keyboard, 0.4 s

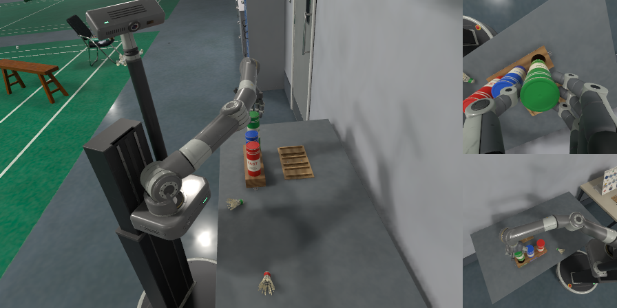R 38 842 1479, 0 100 3, 51 -3 86, 63, tips 0 -44 175, 30 30 178, 0 42 178, -30 30 178. Base. Camera 1133, -6 59 80, 100 9 0

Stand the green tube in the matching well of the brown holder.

> a13 f6 w8 x14
